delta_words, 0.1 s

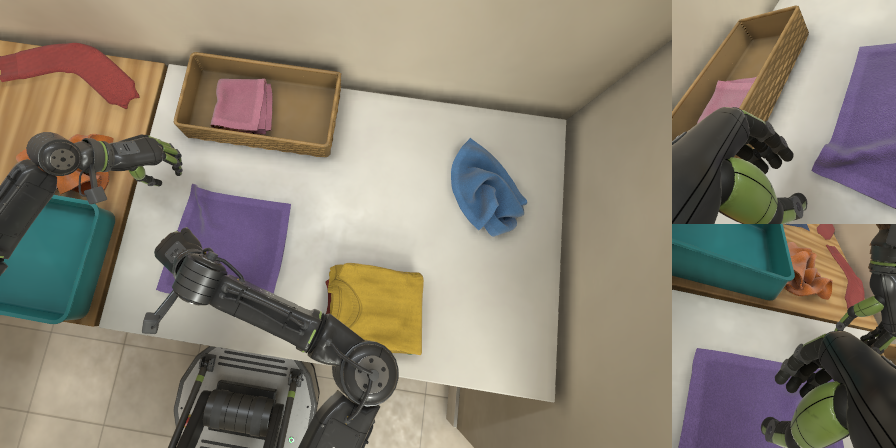R -310 771 64, -4 100 -7, -77 1 63, 34, tips 15 22 125, 21 72 125, 4 71 126, -13 72 122, -28 74 109. L -389 808 268, 8 99 -13, -82 -1 -58, 34, tips 15 -22 125, 20 -71 126, 4 -71 125, -12 -72 121, -28 -74 109. Base. Camera 897, 0 98 19, 100 0 0

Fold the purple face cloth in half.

R right 29 down 1 away 16 tipnear 1 cw 6 tipleft 1 close 1t500500500i500500500m500500500l500500500 L right 2 near 4 ccw 4 tipright 1 close 1t500500500i500500500m500499500r500501500l500500500 B500500500
